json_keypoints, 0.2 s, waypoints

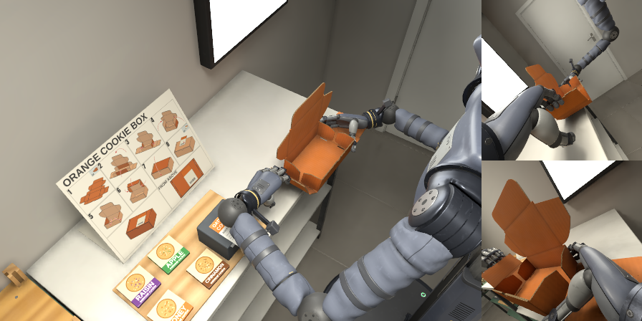R 426 -218 880, 10 95 -29, 99 -6 14, 96, tips 16 -28 114, 21 123 112, 4 122 115, -12 118 115, -27 116 93. L 455 107 948, -6 -51 -86, 7 85 -52, 61, tips 15 -8 125, 21 -83 125, 4 -84 125, -12 -83 122, -28 -85 109. Base. Camera 156 757 1962, 35 -53 -78, -85 -53 -2
{"right": {"points": [413.7, -332.2, 914.8, 368.9, -214.5, 871.3, 483.5, -221.9, 888.0], "thumb": [16.0, -27.6, 113.9], "index": [21.3, 123.0, 112.5], "middle": [3.8, 122.1, 114.9], "ring": [-12.0, 117.5, 115.0], "little": [-26.8, 115.9, 93.4]}, "left": {"points": [462.1, 168.3, 1051.1, 458.0, 141.2, 927.5, 452.5, 72.4, 969.1], "thumb": [15.0, -7.9, 124.6], "index": [20.5, -83.3, 125.4], "middle": [4.1, -83.5, 125.2], "ring": [-12.2, -83.0, 121.7], "little": [-27.6, -84.7, 109.4]}, "base": [0.0, 0.0, 0.000]}

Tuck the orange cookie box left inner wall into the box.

{"right": {"points": [416.4, -333.1, 905.5, 369.3, -214.5, 867.2, 484.4, -221.2, 880.8], "thumb": [15.7, -28.2, 113.3], "index": [21.3, 121.6, 113.8], "middle": [3.8, 121.7, 114.4], "ring": [-12.1, 117.4, 115.1], "little": [-28.1, 114.7, 94.5]}, "left": {"points": [458.6, 125.7, 1036.4, 453.6, 85.9, 917.8, 448.9, 28.0, 958.8], "thumb": [15.5, -16.7, 124.1], "index": [20.5, -76.7, 124.9], "middle": [4.1, -78.8, 124.7], "ring": [-12.2, -81.5, 121.7], "little": [-27.4, -84.5, 109.4]}}
